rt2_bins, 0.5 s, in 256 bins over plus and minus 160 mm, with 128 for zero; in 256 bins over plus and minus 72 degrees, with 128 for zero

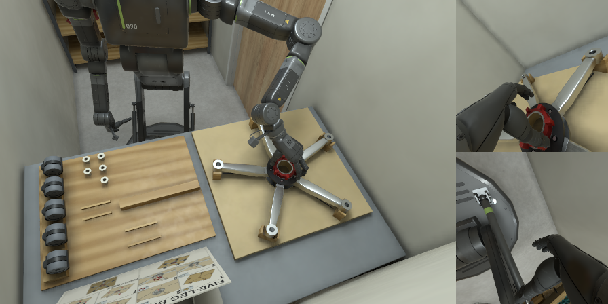R -42 -210 488, -65 53 -54, 3 -69 -72, 96, tips 15 -12 123, 21 106 124, 4 106 125, -12 107 122, -28 104 102. L 475 492 926, 13 16 -98, -62 -76 -21, 88, tips 18 7 124, 24 -96 126, 7 -96 125, -10 -40 66, -21 -39 59. Base. Camera 951 166 1776, -53 12 -84, 6 99 11

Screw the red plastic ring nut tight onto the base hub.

0 128 128 128 128 128 128 0 128 128 128 128 128 128 128 128 128 128 128 128 128 128 128 108 144 127 128 128 128 22 126 127 128 128 128 128 128 128 128 128 128 128 128 128 128 128 128 128
